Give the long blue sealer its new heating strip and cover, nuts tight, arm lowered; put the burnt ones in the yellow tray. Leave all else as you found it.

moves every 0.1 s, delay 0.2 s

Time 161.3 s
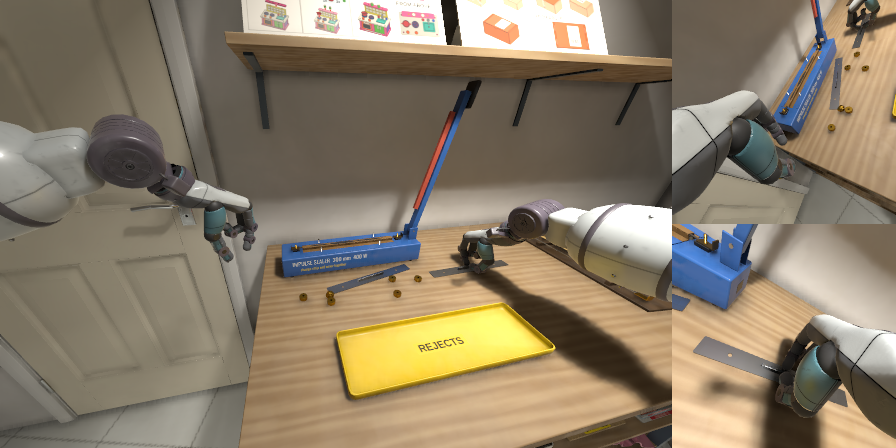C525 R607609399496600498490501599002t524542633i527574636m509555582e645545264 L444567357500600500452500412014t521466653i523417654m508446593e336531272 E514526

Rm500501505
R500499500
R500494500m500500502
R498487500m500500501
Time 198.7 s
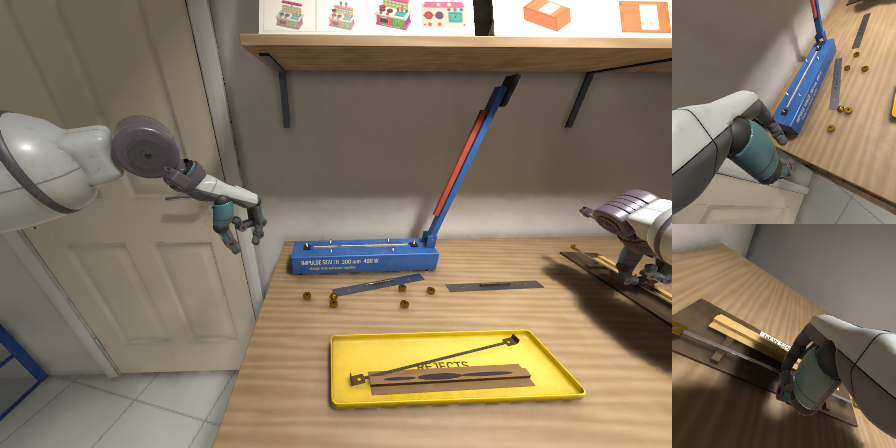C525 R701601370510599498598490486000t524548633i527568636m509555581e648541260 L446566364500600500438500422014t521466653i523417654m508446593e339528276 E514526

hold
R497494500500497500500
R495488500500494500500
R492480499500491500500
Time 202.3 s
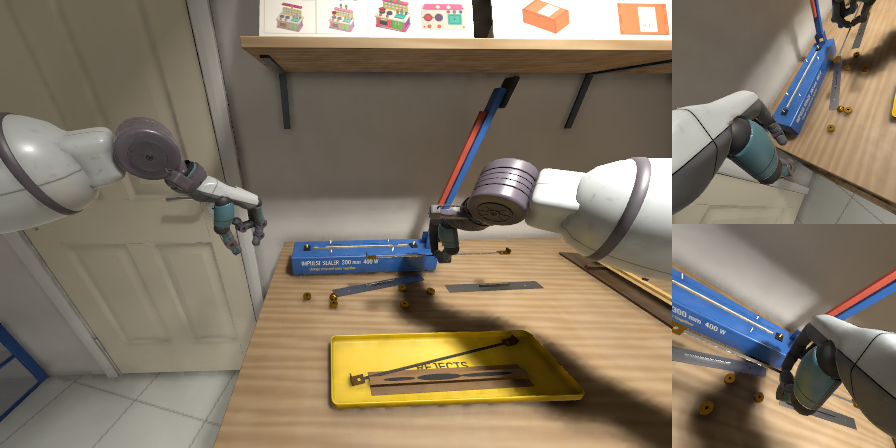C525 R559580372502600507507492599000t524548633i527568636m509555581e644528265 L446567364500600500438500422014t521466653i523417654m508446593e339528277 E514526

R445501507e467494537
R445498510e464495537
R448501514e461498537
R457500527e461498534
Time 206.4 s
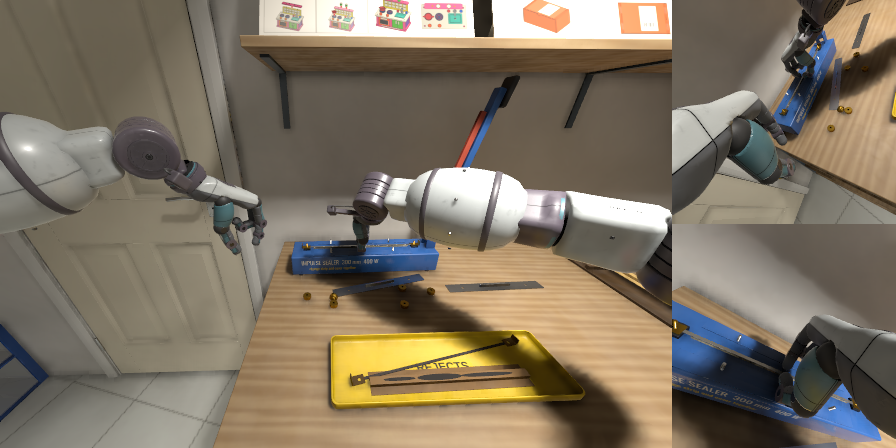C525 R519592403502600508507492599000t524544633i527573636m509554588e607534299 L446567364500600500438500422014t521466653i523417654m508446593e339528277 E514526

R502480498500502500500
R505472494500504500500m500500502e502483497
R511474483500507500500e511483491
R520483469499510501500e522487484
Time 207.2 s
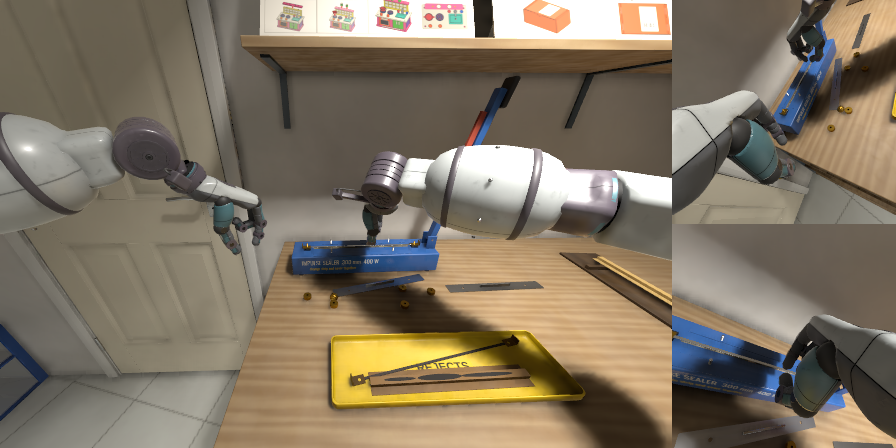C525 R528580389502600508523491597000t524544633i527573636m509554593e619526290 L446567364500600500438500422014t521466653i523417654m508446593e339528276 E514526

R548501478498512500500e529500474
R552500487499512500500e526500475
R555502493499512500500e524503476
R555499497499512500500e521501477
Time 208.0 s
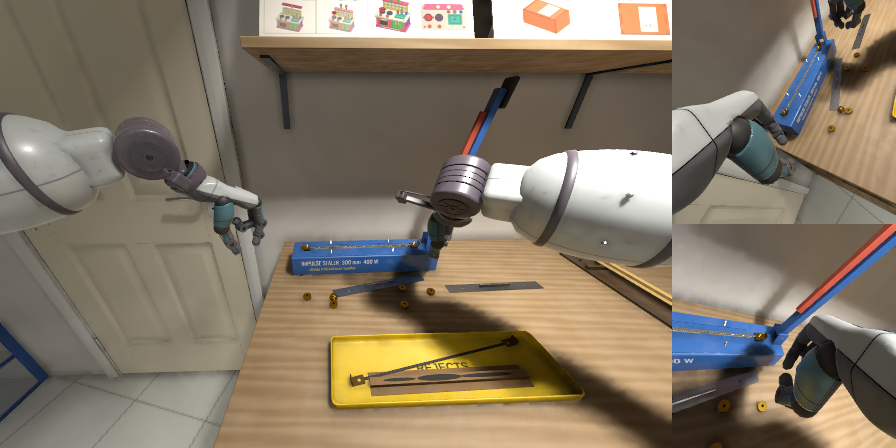C525 R571580375503600506554493584000t524544633i527573636m509554593e641527269 L446567364500600500438500422014t521466653i523417654m508446593e339528277 E514526

R555501497499512500500e515502479
R554500498499511500500e513502481
R554500498500511500500e513502480
R554501498500511500500e510503484
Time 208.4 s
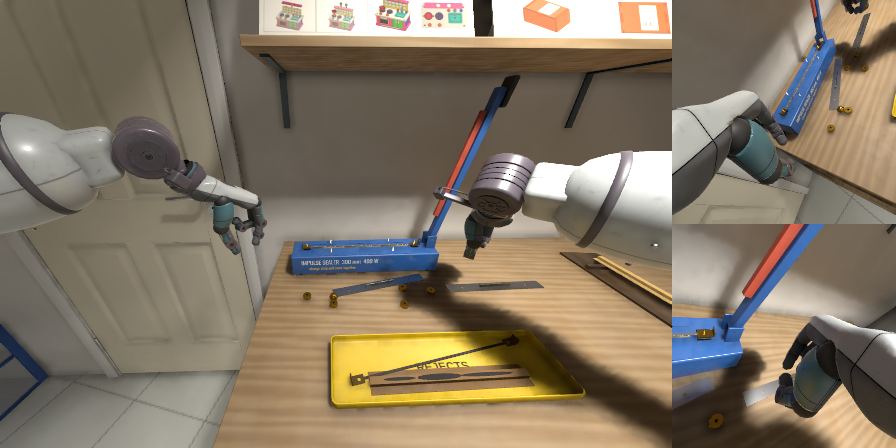C525 R597580374503600504569495572000t524544633i527573636m509554593e647528260 L446567364500600500438500422014t521466653i523417654m508446593e339528276 E514526

R554499498500511499500e510500483
R554500497500511499500
R554500497500511500500
R555500498500512500500e506501489
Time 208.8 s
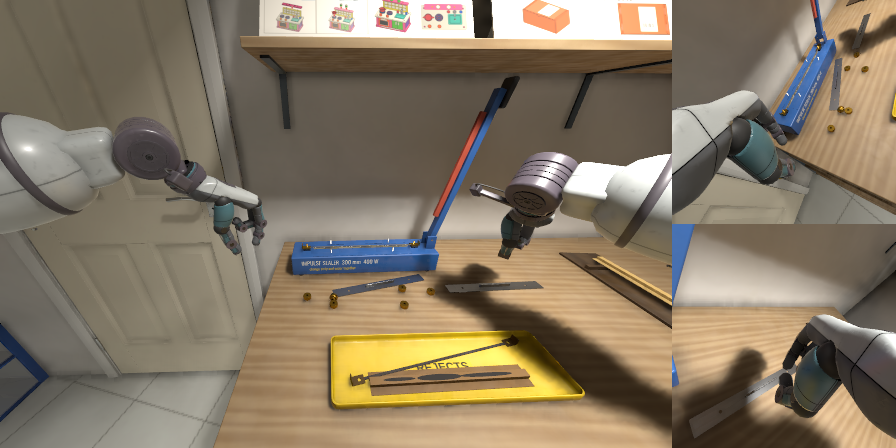C525 R617580374503600504579495561000t524544633i527573636m509554593e651529253 L446567364500600500438500422014t521466653i523417654m508446593e339529277 E514526

R554500498500512500500
R554500498500511500500
R554501497499511500500e503503495
R554500497499511499500e502498495
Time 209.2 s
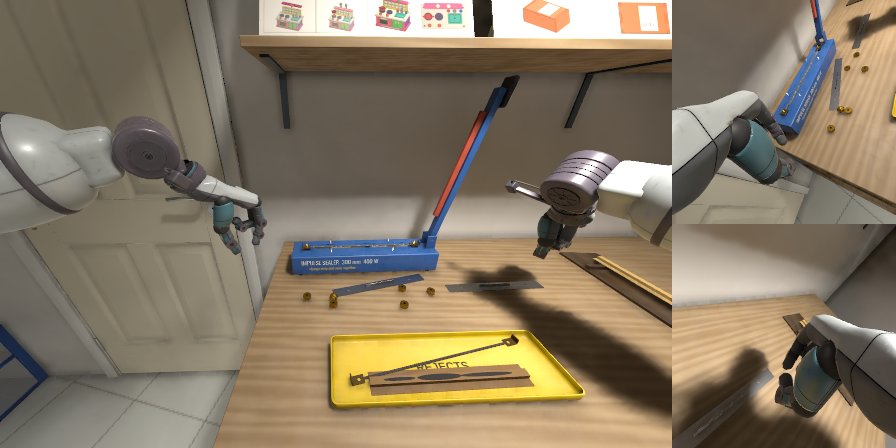C525 R640580373502600503588496547000t524544633i527573636m509554593e654530248 L446567364500600500438500422014t521466653i523417654m508446593e339528276 E514526

R554499498500511499500
R554499498500511499500
R554500497500511500500
R554501497500511500500e498499505
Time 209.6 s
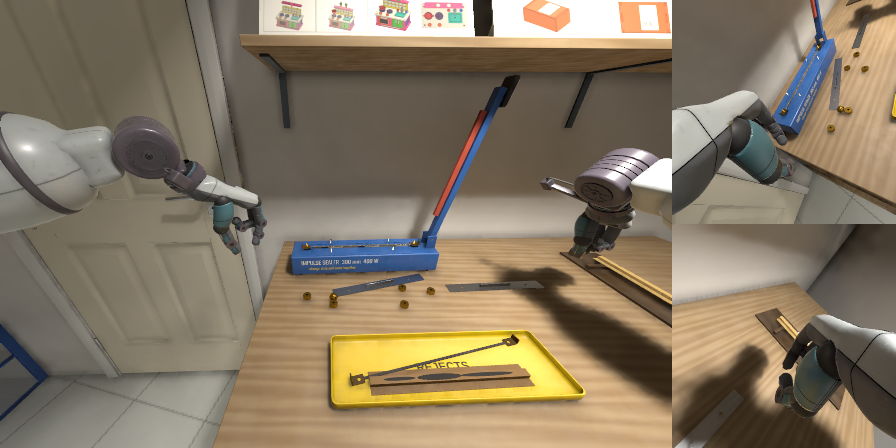C525 R663579372502600501595497532000t524544633i527573636m509554593e654530247 L446566364500600500438500422014t521466653i523417654m508446593e339528276 E514526

R554501498500511499500e496497508
R553499498500511499500
R553502498500512499500
R553506498500512499500
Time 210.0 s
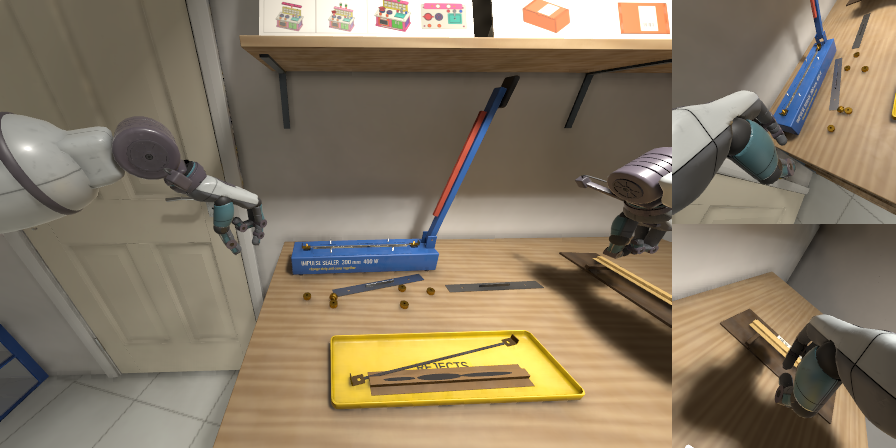C525 R686580371502600500599498516000t524544633i527573636m509554593e653531251 L446567364500600500438500422014t521466653i523417654m508446593e339528277 E514526

R548515498500512499500e489506520
R539524499500511499500e488509519
R527529499500509499500e490513519
R517530500500508499500e491514516
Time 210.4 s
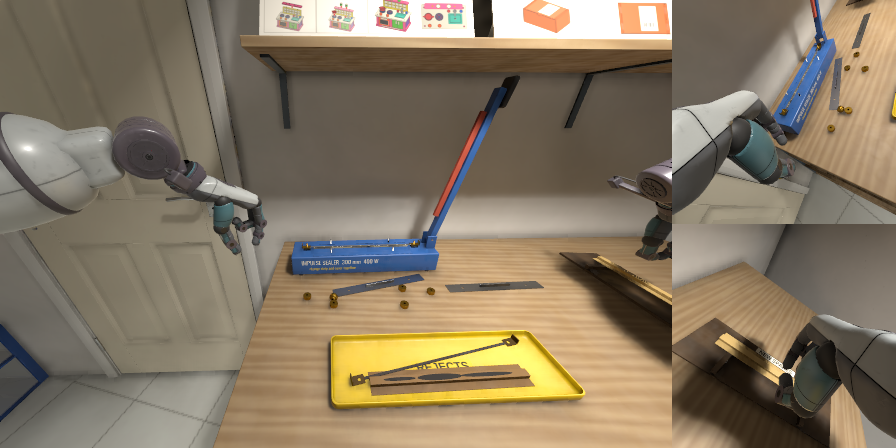C525 R707584370501600500600499499000t524544633i527573636m509554593e648534259 L446567364500600500438500422014t521466653i523417654m508446593e339528277 E514526

R510523500500506498500
R505516501500503498500
R503508500500501499500
hold
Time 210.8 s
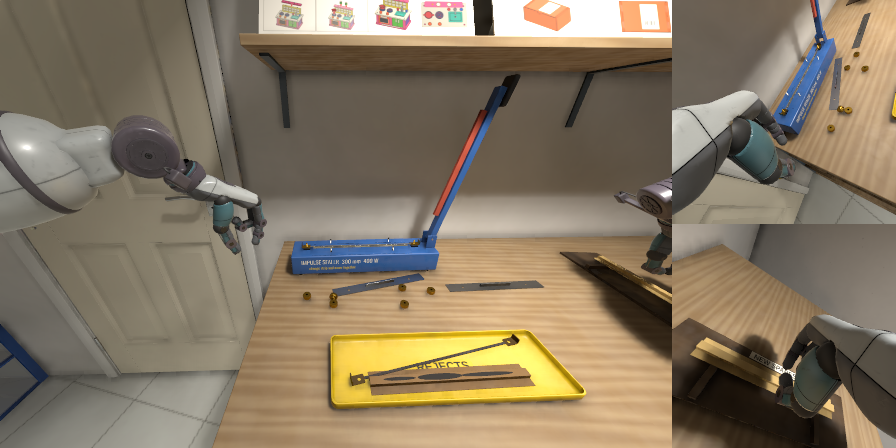C525 R714595369501600499599499488000t524544633i527573636m509554593e645538264 L446566364500600500438500422014t521466653i523417654m508446593e339528276 E514526

hold
hold
Rt501496500i500503500
Rt500493500i499506499
Rt500493500i499507499
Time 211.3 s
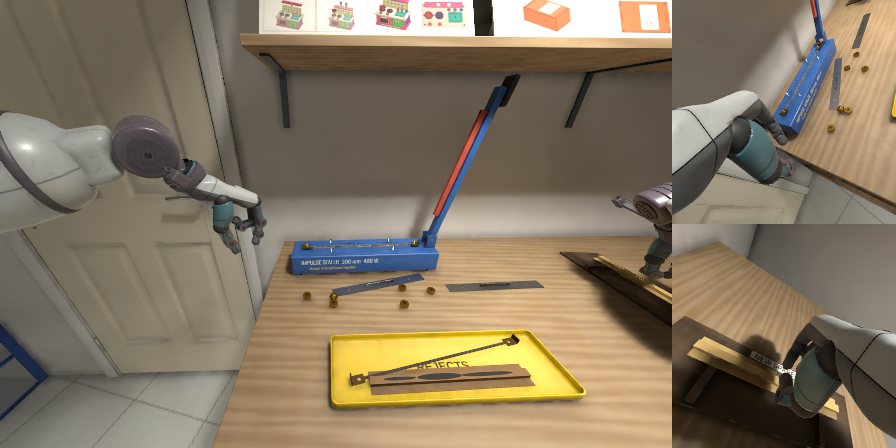C525 R715596369502600499599498488000t524544633i527574636m509554593e645538264 L446566364500600500438500422014t521466653i523417654m508446593e339528276 E514526

hold
Ri500502500
hold
hold
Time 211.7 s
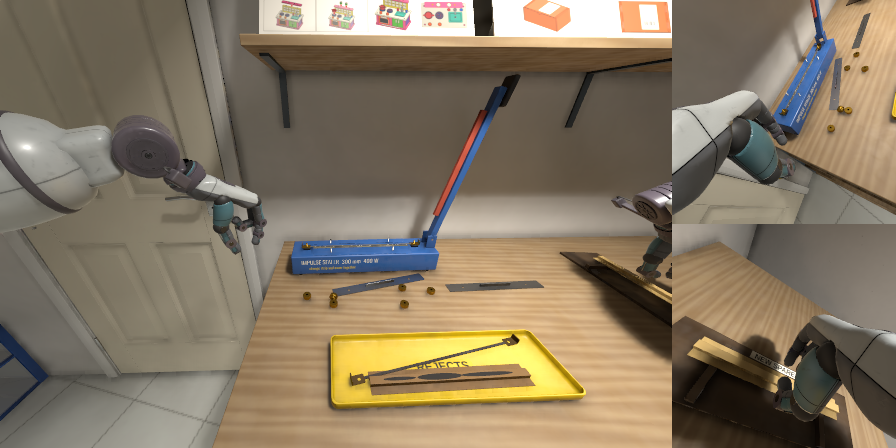C525 R715596369502600499599498488011t524536633i526581635m509554593e645538264 L446566364500600500438500422014t521466653i523417654m508446593e339528276 E514526

hold
R500506501501501500500t500501500
R499513502t500503499i500498499m500500499
R499517502t500502500i500499500m500501500
R500515501t501500500
R500510500t500501500i500499500m500500498
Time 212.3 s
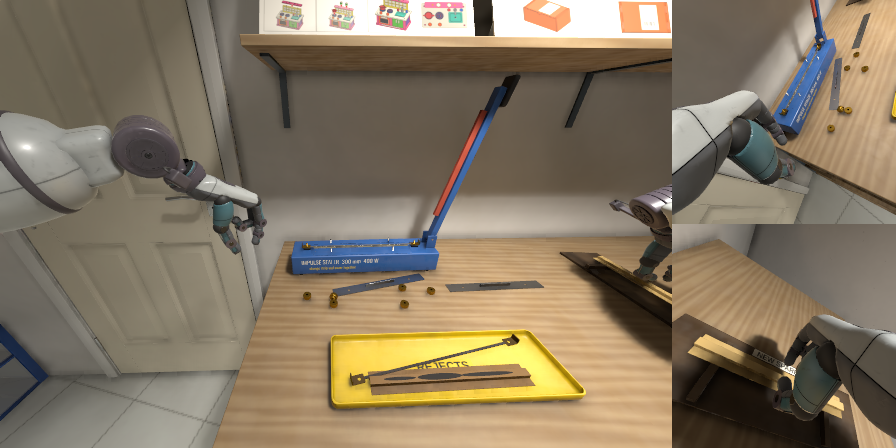C525 R715600370502600500599498487009t524538633i526580634m509554593e645540265 L446566364500600500438500422014t521466653i523417654m508446593e339528276 E514526

R500505500t500502499i500498499m500499496
R500502500i500498499
Rt500499501i500500501m500500502
Rt500500501i500500501
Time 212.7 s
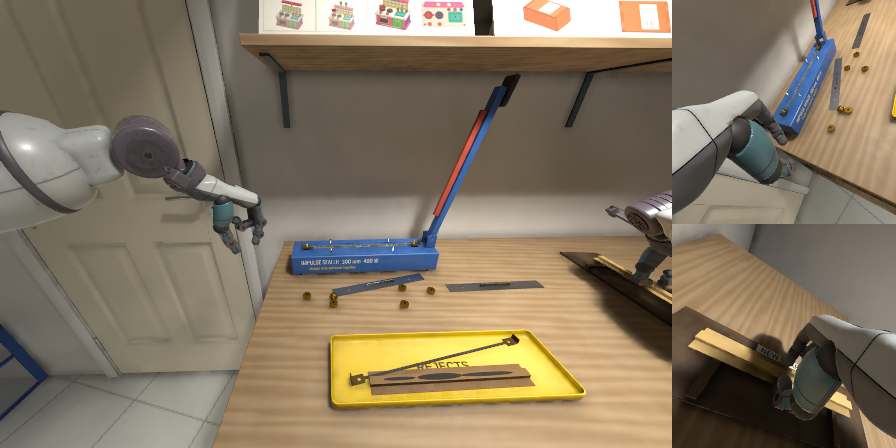C525 R715603370502600500599498487006t524539632i526578634m509554589e645542265 L446566364500600500438500422014t521466653i523417654m508446593e339528276 E514526

Rt500498501
Rt500501500i500499500
Rt500504500i500496500
Rt500505500i500495500
hold
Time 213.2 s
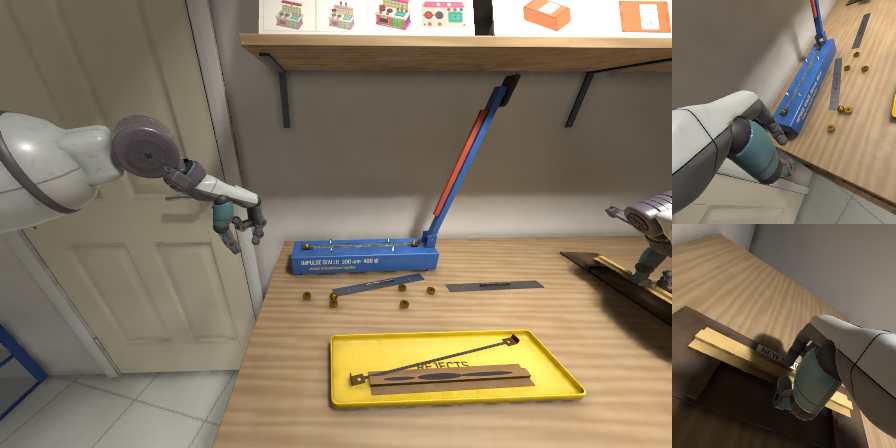C525 R715603370502600500599498487007t524539633i526578635m509554592e645542265 L446566364500600500438500422014t521466653i523417654m508446593e339528276 E514526

Rt500503500i501495500
Ri501495500
Rt500503500i501495500
Rt500501499i500499499
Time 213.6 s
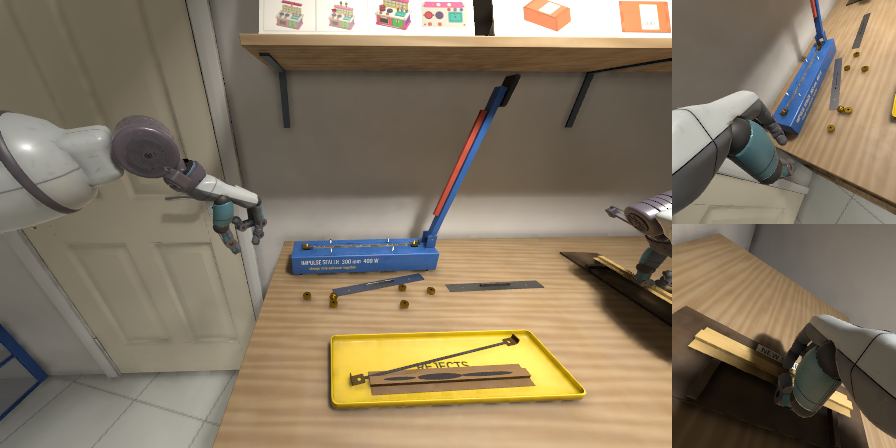C525 R715603370502600500599498487000t524543634i527573635m509554593e645542265 L446566364500600500438500422014t521466653i523417654m508446593e339528276 E514526

Rt500504497i500497497m500500497
Rt501506496i501495496m500499496
hold
R500499500t501507497i501493497m500500496
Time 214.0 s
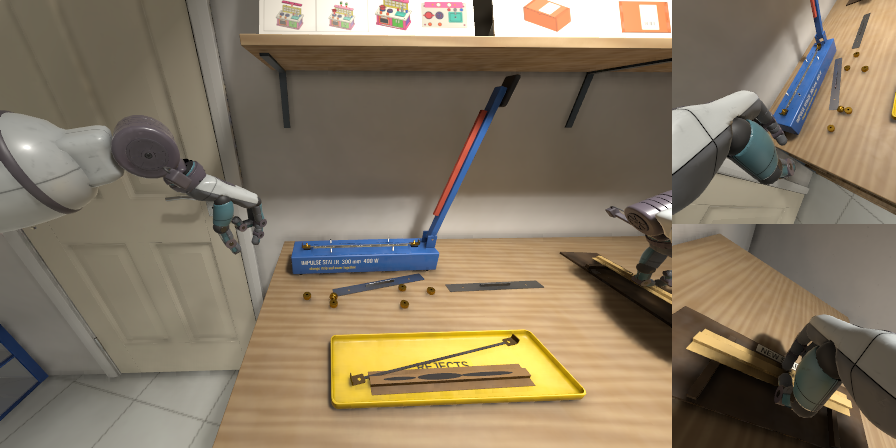C525 R715603370502600500599498487000t524543633i527572635m509554591e645542265 L446566364500600500438500422014t521466653i523417654m508446593e339528276 E514526

Rm500500496
R500499500m500500496
R500499500m500500496
R500498500
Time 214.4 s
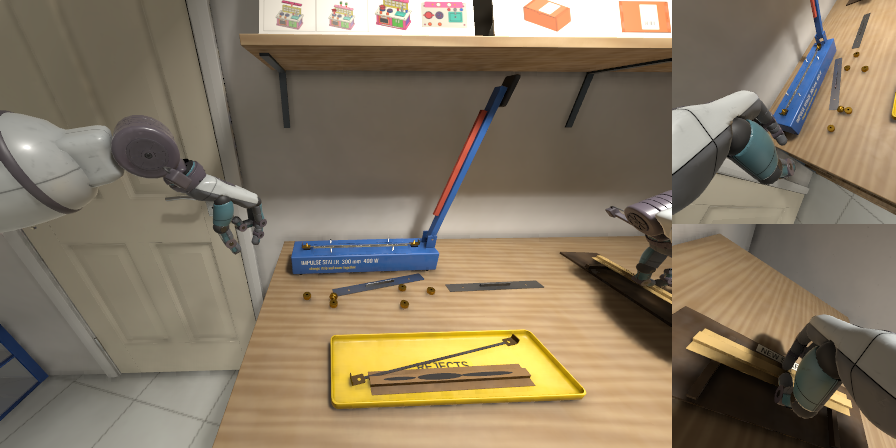C525 R715603370502600500599498487000t524543633i527572635m509554586e645542265 L446566364500600500438500422014t521466653i523417654m508446593e339528276 E514526

R500497500m500500496
R500495500
R500493500
R500491500m500502498
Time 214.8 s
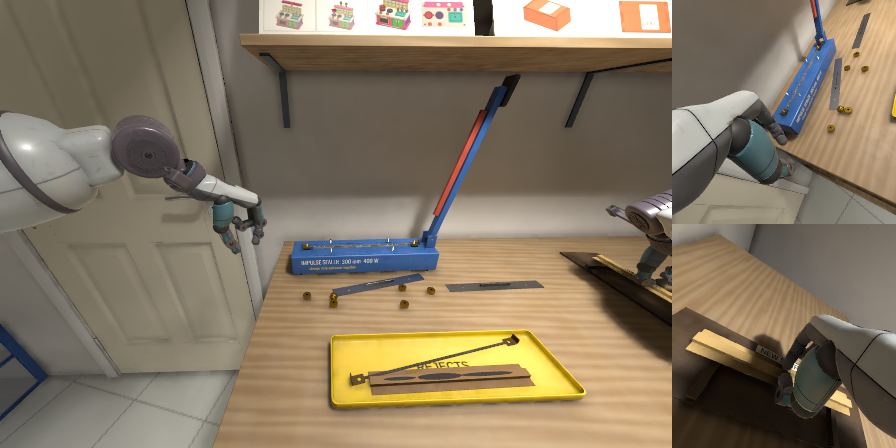C525 R715602370502600500599498487000t524543633i527572635m509554581e645541265 L446566364500600500438500422014t521466653i523417654m508446593e339528276 E514526

R500488500
R500486500
R500485500
R500487500e499491500
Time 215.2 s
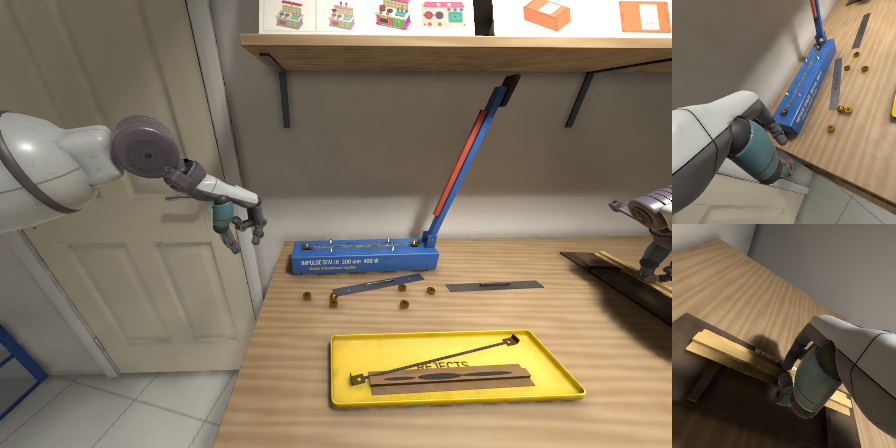C525 R715598370502600500599498487000t524543633i527572635m509556579e645540265 L446566364500600500438500422014t521466653i523417654m508446593e339528276 E514526

R500489500
R500494500
hold
hold
